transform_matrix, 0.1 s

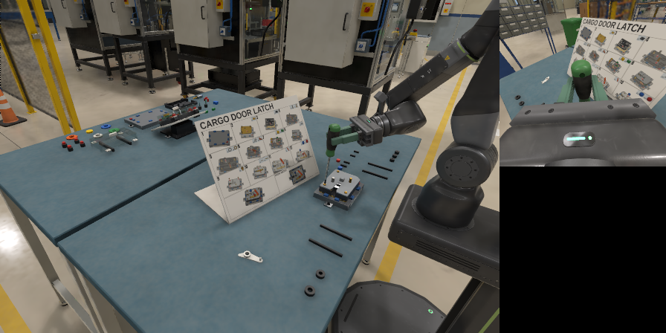R 388 148 211, 70 67 -25, 69 -72 0, 32. Base. Camera 141 887 553, 51 -69 -52, -80 -60 2
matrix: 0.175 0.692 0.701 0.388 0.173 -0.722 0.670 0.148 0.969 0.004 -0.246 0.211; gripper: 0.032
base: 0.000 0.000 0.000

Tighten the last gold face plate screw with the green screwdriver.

matrix: 0.174 0.691 0.701 0.388 0.173 -0.723 0.669 0.148 0.969 0.005 -0.245 0.220; gripper: 0.000
